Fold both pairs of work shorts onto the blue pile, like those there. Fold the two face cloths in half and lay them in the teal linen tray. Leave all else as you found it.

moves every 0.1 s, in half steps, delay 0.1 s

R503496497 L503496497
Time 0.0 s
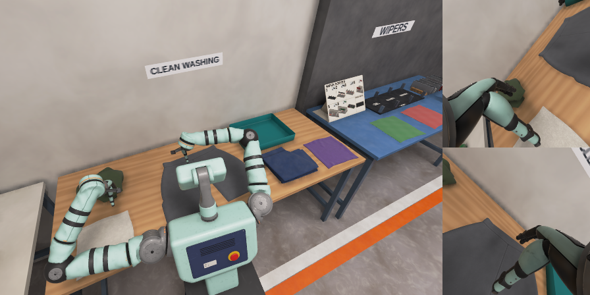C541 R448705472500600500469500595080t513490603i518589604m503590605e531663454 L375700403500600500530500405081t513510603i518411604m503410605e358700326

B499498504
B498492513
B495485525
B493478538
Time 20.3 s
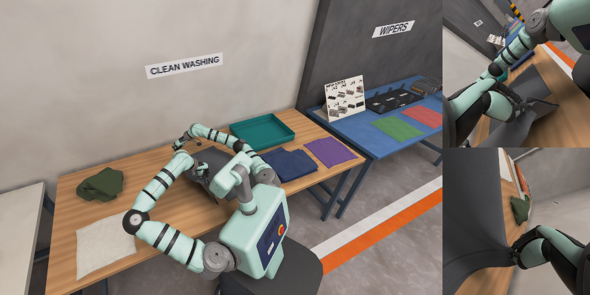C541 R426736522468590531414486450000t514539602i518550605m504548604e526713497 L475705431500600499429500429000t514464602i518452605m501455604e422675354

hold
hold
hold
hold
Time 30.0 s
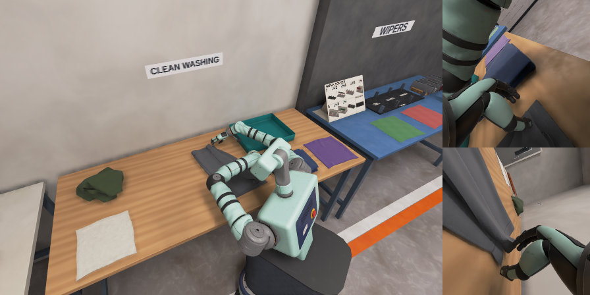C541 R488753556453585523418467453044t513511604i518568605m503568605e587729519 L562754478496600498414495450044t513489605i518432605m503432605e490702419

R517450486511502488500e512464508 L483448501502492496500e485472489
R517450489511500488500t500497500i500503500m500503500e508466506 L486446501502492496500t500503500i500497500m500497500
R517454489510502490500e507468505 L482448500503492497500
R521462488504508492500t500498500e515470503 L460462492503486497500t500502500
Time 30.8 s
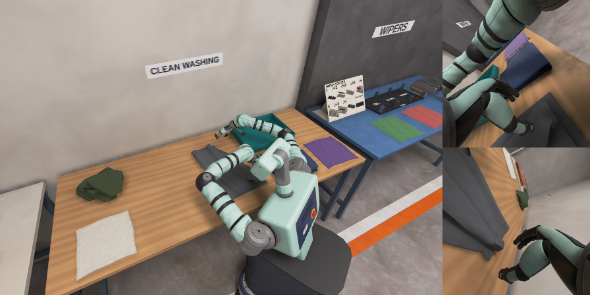C541 R497736552469589535410484460053t513506604i518572605m504572605e598713522 L547737476500600501426501433054t513494605i518428605m503428605e479689408

R530474486493518495500t500499500i500501500m500502500 L429480480500474500500t500501500i500499500m500499500
R530474486495518494500t500499500m500501500 L431480479500476500500i500499500
R530472486494518492500t500498500i500501500m500501500 L430480478498476501500t500501500i500499500m500499500
R530472486494520492500 L428480479498476501500t500501500i500499500
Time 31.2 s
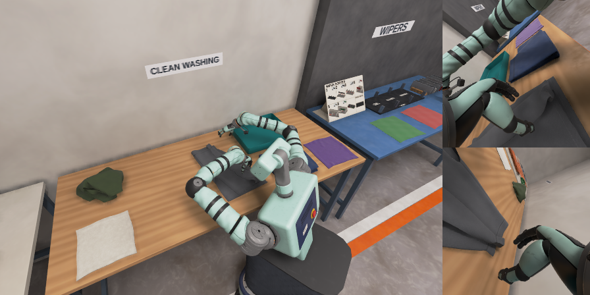C541 R504731550479591534404487475055t513505604i518573605m504574605e604706522 L531733472500600501441501419055t512495605i518427605m503427605e470684396

R530474486495520494500i500501500m500501500 L427478480500476500500t500502500i500499500m500499500
R528474487493518495500 L428480479500476500500t500501500m500499500
R528474487493518495500t500499500i500501500m500501500 L429480480498474501500t500501500i500499500m500499500
R530474486495518494500 L429480480498474501500m500499500
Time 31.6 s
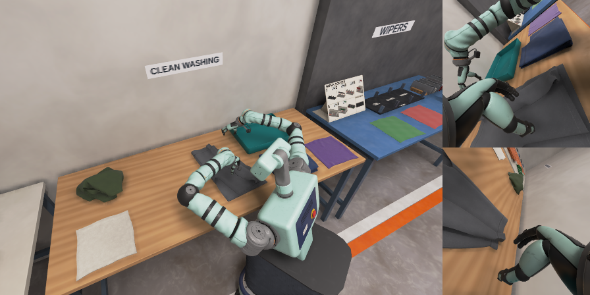C541 R512726547489594532401491492058t513504604i518574605m504575605e610700520 L512729467500600500459501409058t512496605i518426605m503426605e463680382

R530474486494518492500t500499500i500502500m500501500 L429480480500476500500t500501500i500499500m500499500
R530474486494520492500e500494497 L428480479500476500500i500499500m500499500e490486456
R528474487495520494500t500499500m500501500e506484495 L428480479498474501500t500502500i500499500m500499500e494486461
R528474487495518494500m500501500 L429478480500474503500t500501500i500499500m500499500e491494461
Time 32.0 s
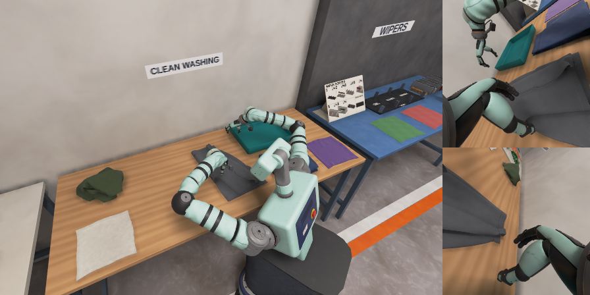C541 R518721545497596529400496505060t513503604i518576605m504575605e613697520 L498725464501600500475500403059t512497605i518425605m503425605e461678374

R528474487495516494500 L434480479501478502500e494494464
R518484490496512495500 L460488486500486500500e498496481
L488494495e499502498
hold
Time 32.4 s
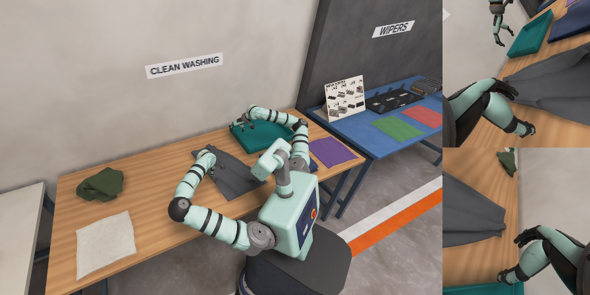C541 R524717543505596526402500518061t513503604i518576605m504576605e615693518 L485722460500600500491500400061t512497605i518424605m503424605e460676366

R502496499
B499499500
B496492500
B489479501
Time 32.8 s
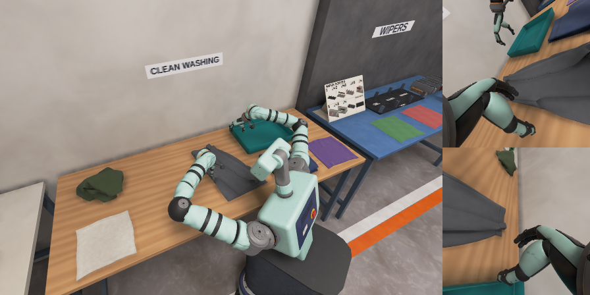C541 R524717543505597526402500518061t513503604i518576605m504576605e615693518 L485722460500600500491500400061t512497605i518424605m503424605e460676366

B482466502
B478458502
B477456501
B479459501
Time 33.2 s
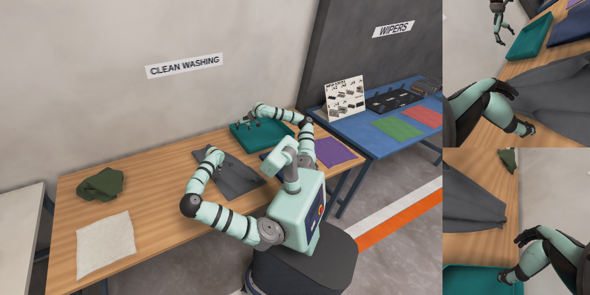C541 R540717551505596526402500517061t513503604i518576605m504576605e633692527 L501722468500600500492500400061t512497605i518424605m503424605e479675375

B484469501
B490482501
hold
hold
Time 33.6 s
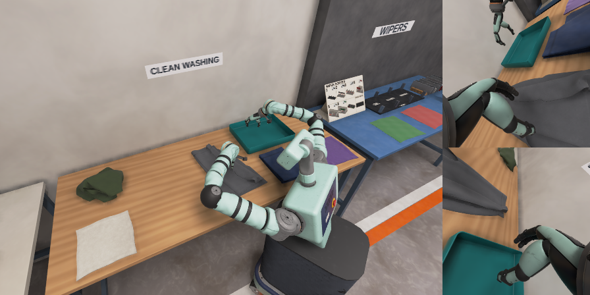C541 R551717557504597525401500517061t513503604i518576605m504576605e641693532 L513722474499600500492499400061t512497605i518424605m503424605e487676379

hold
hold
hold
hold
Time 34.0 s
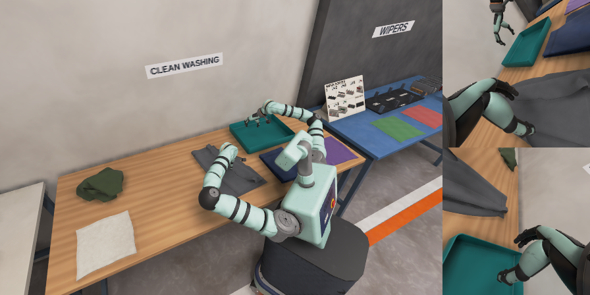C541 R550717556505596526401500517061t513503604i518576605m504576605e642693532 L512722473500600500492500400061t512497605i518424605m503424605e488676379

hold
hold
hold
hold
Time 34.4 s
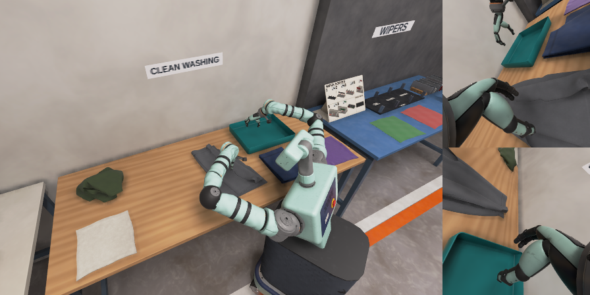C541 R550717556505596526401500517061t513503604i518576605m504576605e642693532 L512722473500600500492500400061t512497605i518424605m503424605e488676379

R472510484500512500500t500501500i499499500m500499500 L519508498500490500500t500499500i500502500m500501500
R440526474498524501500t500503500i499497500m500497500 L536522496500478500500t501493500i499506500m500503500
R426530470498528501500t500507500i500495500m500498500 L539526497500474500500t500499500i500502500m500501500
R428530469498528501500t500503500i500497500m500498500 L537524495500474500500t500490500i500507500m500504500
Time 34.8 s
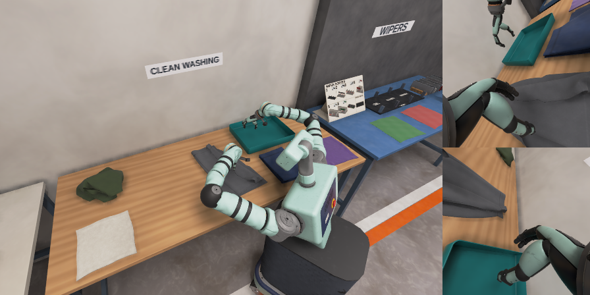C541 R544720553507597524403500526059t513504604i518575605m504575605e635695534 L516725473500600500500500400058t513496605i518426605m503425605e489674381

R429530468500528503500t500505500i500496500m500498500 L539524497501474502500t500500499i501500500m500502500
R431530469501528502500t501512500i500492500m500495500 L540524495501474502500t500495500i500504500m500502500
R431530469501528502500t500501500i500499500m500499500 L540524495502474499500t500502500i500499500m500502500
R431530469500528503500t500506500i500495500m500497500 L539524497502474499500t500500501i500501500m500503500
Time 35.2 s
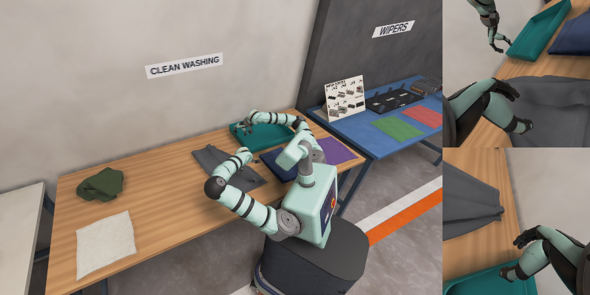C541 R528728547511597521411500546047t513511604i518569605m504572605e616699535 L524731473499600500520500402050t513491604i518430605m503428605e493669387

R431530469498528501500t499497500i500501500m500497500 L539526497500474500500t500501500
R431530469498528501500t500499500i500499500 L542526497500474500500t500498500i500502500m500502500
R429530470500528503500m500497500 L542524497500472500500t500497499i500503500
R431530469500528503500t500501500i500498500 L540524495500474500500t501488498i499509499m500504499
